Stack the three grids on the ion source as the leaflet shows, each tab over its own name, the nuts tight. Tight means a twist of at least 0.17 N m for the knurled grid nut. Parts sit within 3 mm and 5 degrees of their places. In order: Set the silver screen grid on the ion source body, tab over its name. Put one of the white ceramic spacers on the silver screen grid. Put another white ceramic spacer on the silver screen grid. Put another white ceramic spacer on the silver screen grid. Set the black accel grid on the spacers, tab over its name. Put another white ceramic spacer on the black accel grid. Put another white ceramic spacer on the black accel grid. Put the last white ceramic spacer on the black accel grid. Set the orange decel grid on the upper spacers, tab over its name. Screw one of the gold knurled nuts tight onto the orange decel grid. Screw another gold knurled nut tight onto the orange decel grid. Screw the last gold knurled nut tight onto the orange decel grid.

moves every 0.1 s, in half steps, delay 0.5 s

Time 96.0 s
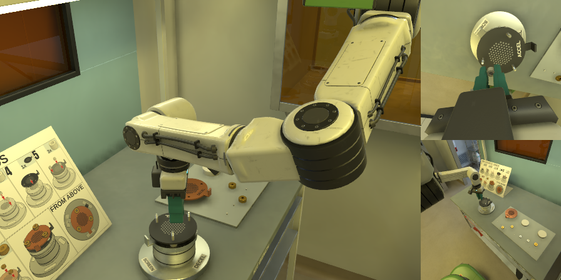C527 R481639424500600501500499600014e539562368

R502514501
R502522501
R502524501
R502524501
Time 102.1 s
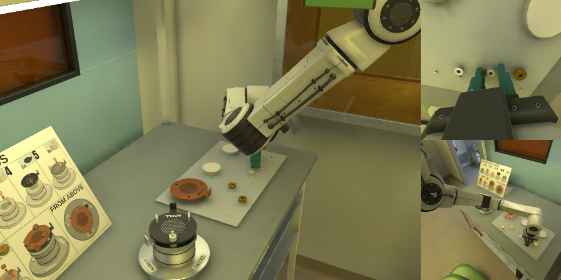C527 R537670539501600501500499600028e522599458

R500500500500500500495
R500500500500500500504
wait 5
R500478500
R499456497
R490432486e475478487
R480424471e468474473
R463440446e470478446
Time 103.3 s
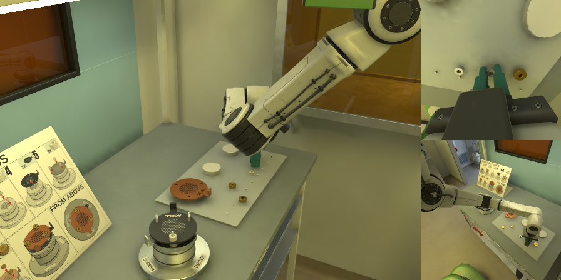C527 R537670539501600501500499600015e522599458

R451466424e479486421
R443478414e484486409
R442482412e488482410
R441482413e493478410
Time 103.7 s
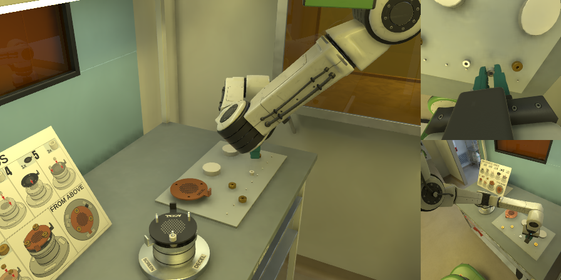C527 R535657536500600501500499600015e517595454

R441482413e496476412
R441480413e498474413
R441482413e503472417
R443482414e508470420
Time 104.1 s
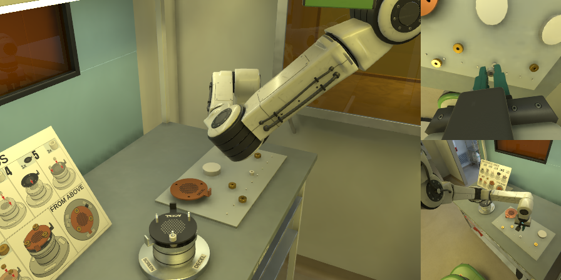C527 R523651519500600501500499600015e514592436

R443482414e511468422
R441480413499500502500e514468426
R441480413e516466430
R443480414e518466433
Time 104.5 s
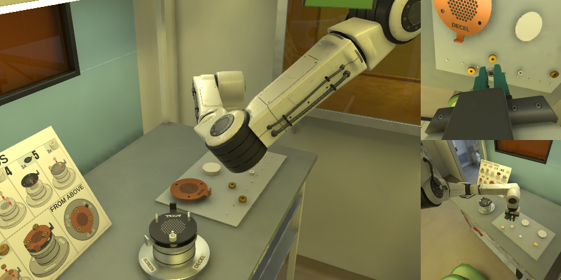C527 R511647500500600501500499600015e514586416

R443482414e519468439
R441482413e521468445
R441484413e522470450
R441486413e522472454
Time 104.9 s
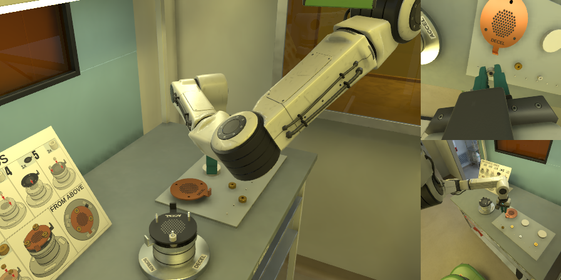C527 R498643481500600501500499600015e517579400

R441490413e520474461
R441494413e519478467
R445500418e516484475
R457514437e511494486
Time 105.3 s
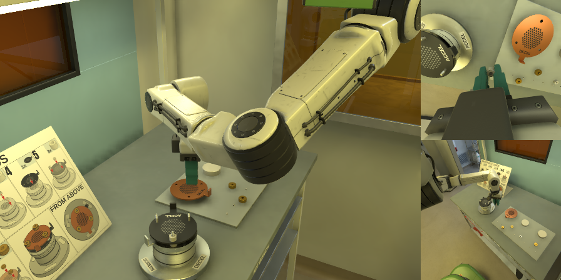C527 R486639462500600501500499600015e522572388

R472524459
R487518480
R497506493
hold
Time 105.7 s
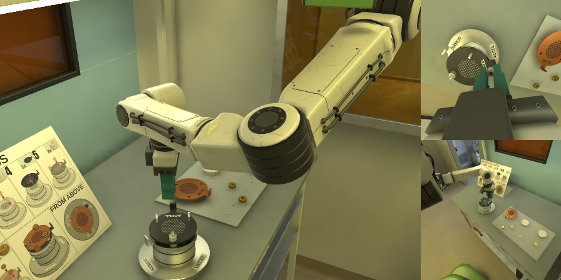C527 R473638443500600501500499600015e526568380

hold
R500506500
R500514500
R502520501
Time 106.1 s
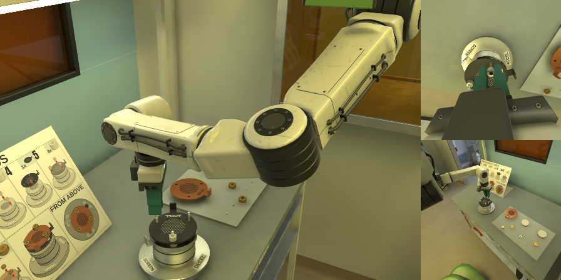C527 R470641438500600501500499600015e527568380

R502524501
R500524500
R499520502
hold
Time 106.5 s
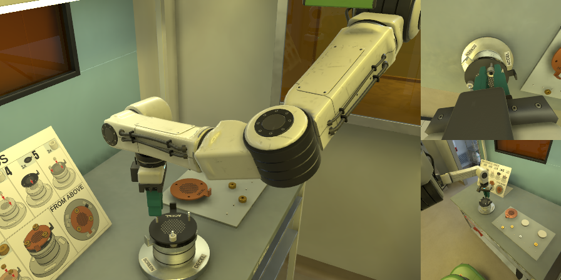C527 R470643438500600501500499600015e527569380

hold
R501500498
hold
hold
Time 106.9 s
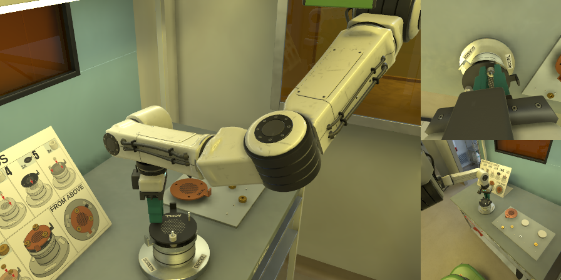C527 R470648438500600501500499600015e528572381

hold
R502500501500500500510
R502500501500500500509
hold
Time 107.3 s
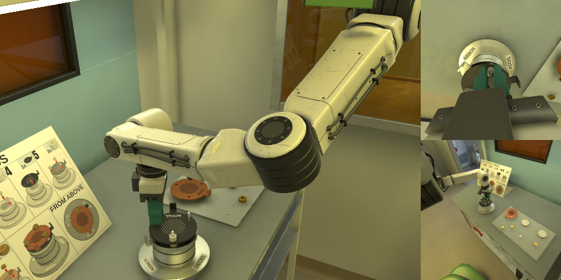C527 R470648438500600501500499600015e528572381

R500500500
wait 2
R500486500
R500466500
R510454514500502500504e491476492
R528452539500504500500
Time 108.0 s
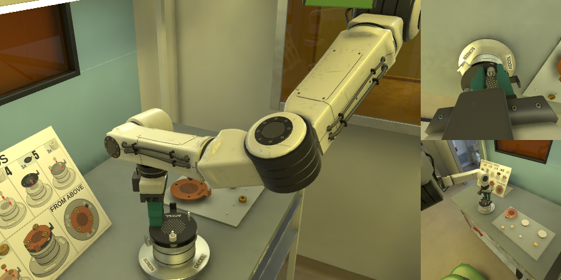C527 R470648438500600501500499600024e528572381

R546466562498506499500
R557492578500510500500
R563512584500510500500e484520530
R564518585500510500500e479522537
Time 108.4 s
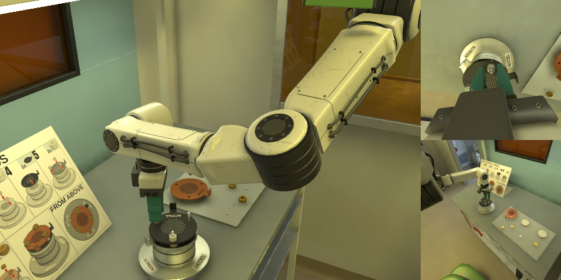C527 R471642439500600501501499600024e527569380

R564518585501510498500e478524543
R564518585501510498500
R564516585500510500500
R565516588500510500500
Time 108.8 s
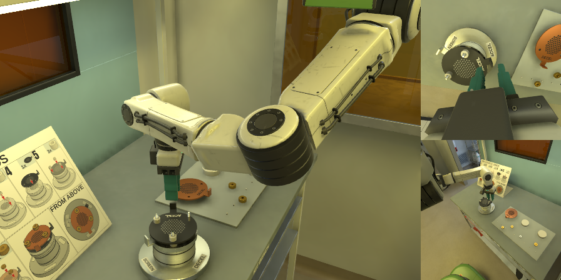C527 R482640454500600500507500600028e524570384

R563516587500510500500e476528565
R564518585500510500500e477526571
R564518585500510500500e481530575
R563516584500510500500e486530579
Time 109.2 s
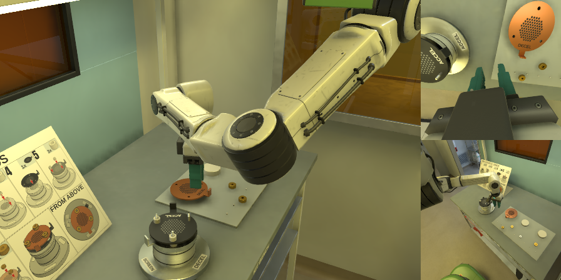C527 R495643473500600500514500599028e519576394

R564516585500510500500e488530582
R563516587501510498500e493528586
R563518587500510500500e498526589
R563518584502510501500e503524589
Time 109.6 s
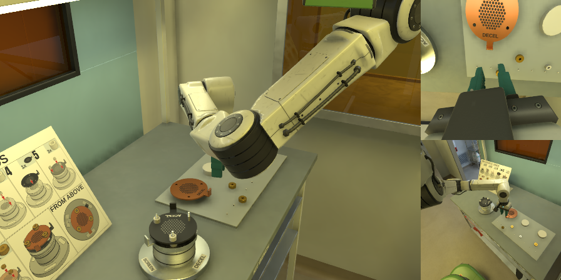C527 R509647492500600500522500598028e514583410

R558528577502508501500e510524582
R544542561502506501500e516524564
R531554541500506500500e518522542
R514558518e519520519
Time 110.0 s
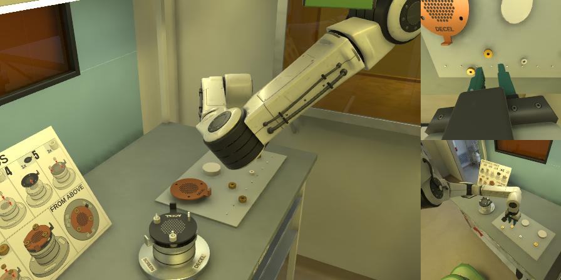C527 R523651511500600500529500596028e513589429

R504544505e514514504
R502520501
hold
hold
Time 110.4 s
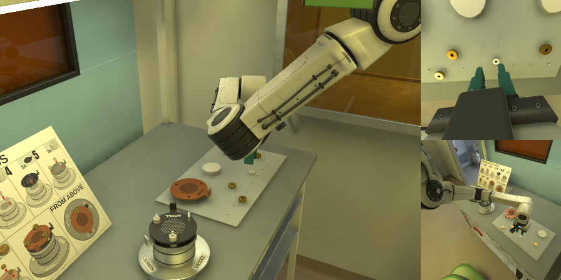C527 R533660524500600500534500594028e515594444

hold
hold
hold
hold
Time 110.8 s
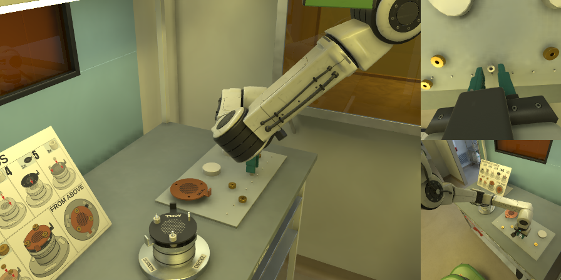C527 R533666525500600500534500594028e517596445

hold
R498508499
R499516497
R501518498
R502516501
R502510501
hold
R501500498503500499500
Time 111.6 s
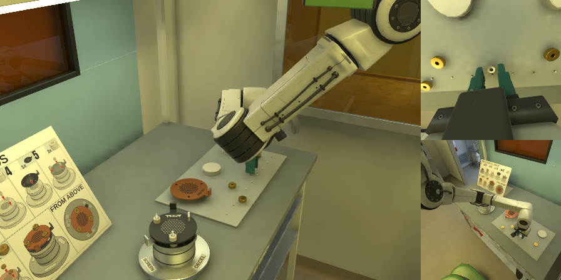C527 R533667525500600500534500594028e518596444

R501498498503500499482
R500498500500500500500
hold
R500500500
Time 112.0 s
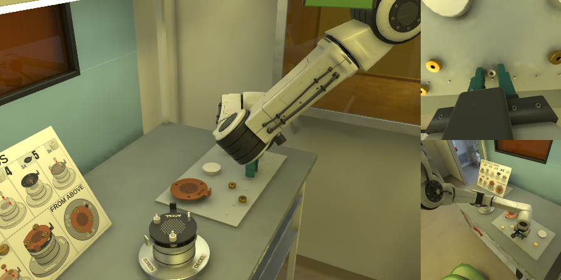C527 R533670525500600500534500594028e519597444

hold
hold
hold
hold
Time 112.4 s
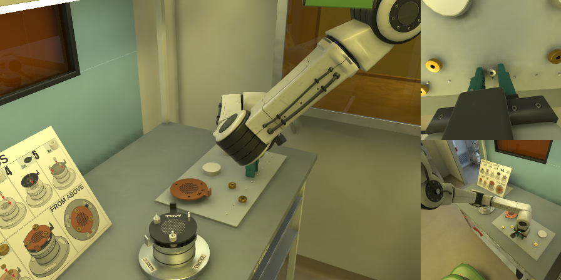C527 R533670525500600500534499594025e519597444

R500500500500500500496
R500500500500500500505
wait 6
R500480500
R499456497
R494432487e476476485
R485422472e470468472
R469438445e477470443
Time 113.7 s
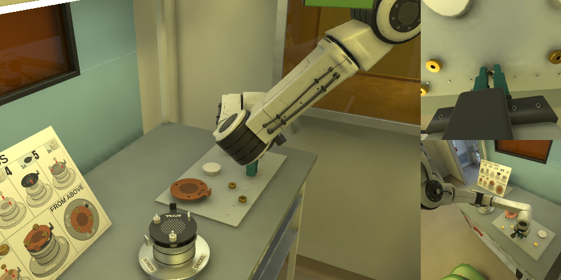C527 R533670525500600500534499594014e519597444

R459462422e486474418
R452476411e493472406
R453478409e498470406
R452478411e504468408
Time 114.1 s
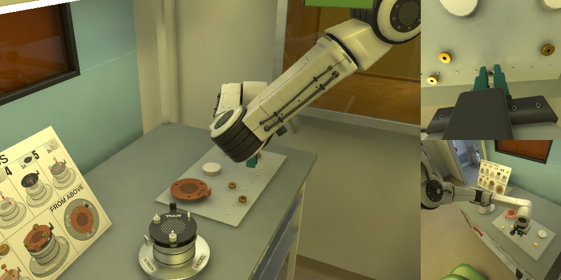C527 R531657522500600501534499594014e514593440

R452478411e507464410
R450478410e512460410
R452478408e518460415
R453478409e523458418
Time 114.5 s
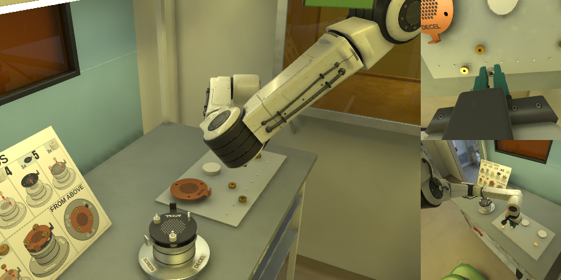C527 R522650504500600501534499594014e513586421

R452480411e526458422
R452480411e529458428
R452478411e531458432
R452478411
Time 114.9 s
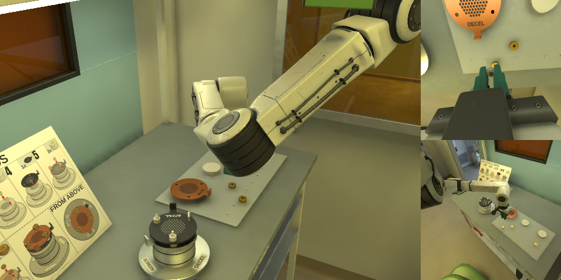C527 R512645484500600501534499594014e516578401

R450482410
R450486410
R453492414
R464508433e524484473
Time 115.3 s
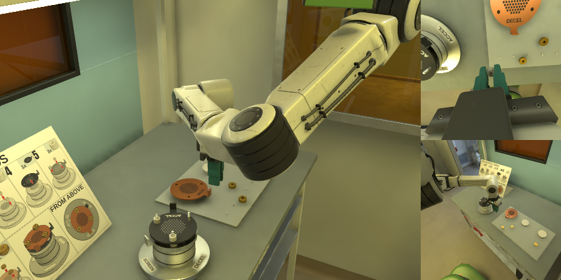C527 R501641465500600501534499594014e522569385

R477522457e516496486
R491518480e508502495
R497506493
hold
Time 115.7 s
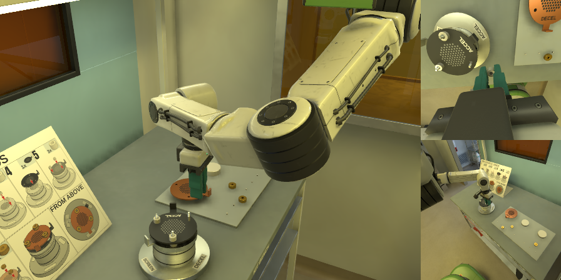C527 R491638445500600501534499594014e530563374

hold
R502500501
hold
R502500501
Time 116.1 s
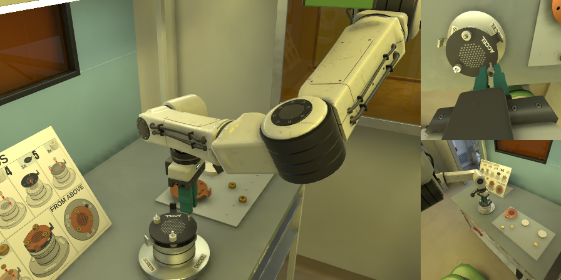C527 R488641439500600501534499594014e533562372

R501500503
hold
R502500501
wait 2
R500506500
R500514500
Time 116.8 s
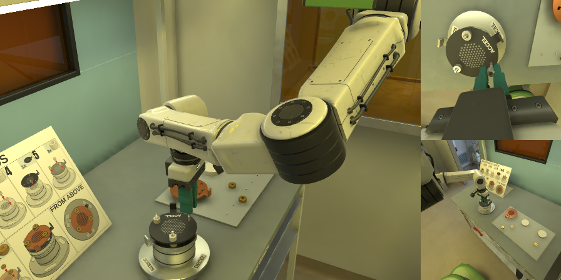C527 R488641439500600501534499594014e532562372

R500522500
R500524500
R500524500
R500518500
R500510500
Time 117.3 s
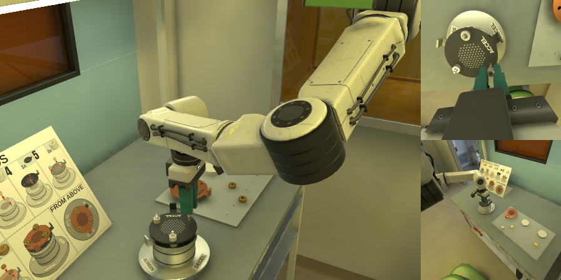C527 R488643439500600501534499594014e533563373

hold
hold
hold
hold
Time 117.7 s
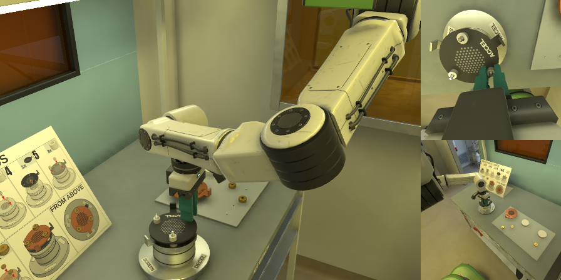C527 R488648439500600501534499594014e533566374

hold
R499500497
hold
hold
R500500500500500500510
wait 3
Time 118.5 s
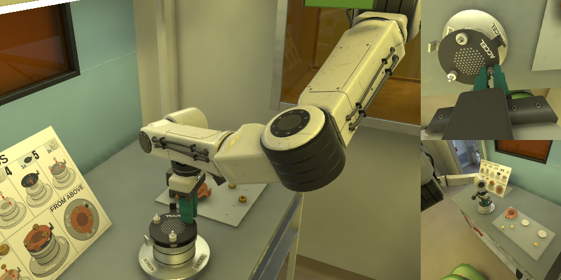C527 R488648439500600501534499594014e533566374

hold
R500498500
R500494500
R500478500
R501458503499502502500
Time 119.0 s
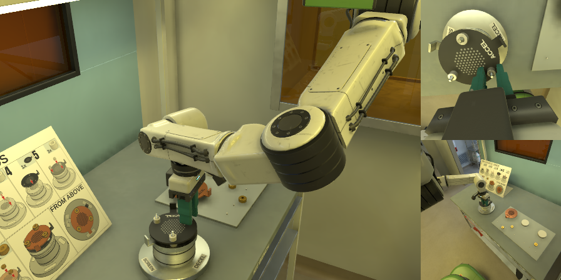C527 R488648439500600501534499594024e533566374

R503448511500510500503
R507450523500522500500
R509470531498532499500e469472511
R510494537500536500500
R509506539500536500503
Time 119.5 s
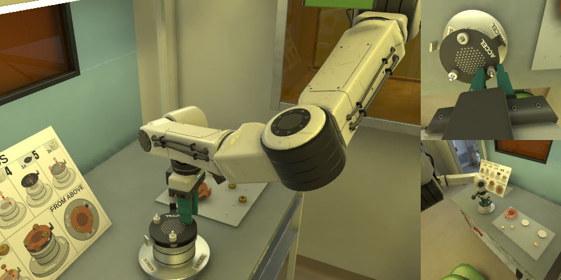C527 R488645439500600501535499594024e533564373

R510508537500536500503
R509508539500538500500
R510508537500538500500
R510510537500536500500
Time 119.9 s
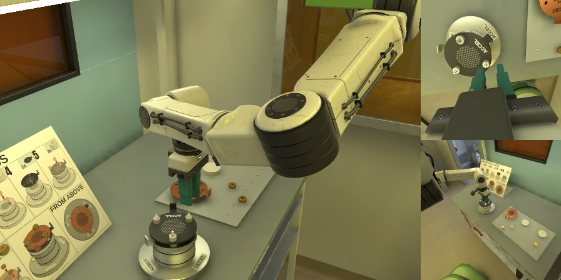C527 R489637445500600500551500586024e528559375

R509512539500536500500
R510512540500536500500
R512512538500536500500e472496530
R510514537500538500500
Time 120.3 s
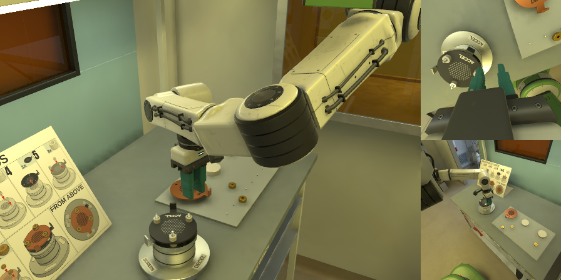C527 R491639453500600500573500569027e522559380

R507514538500538500500
R509512539500536500500
R510512537500536500500
R510514537500538500500
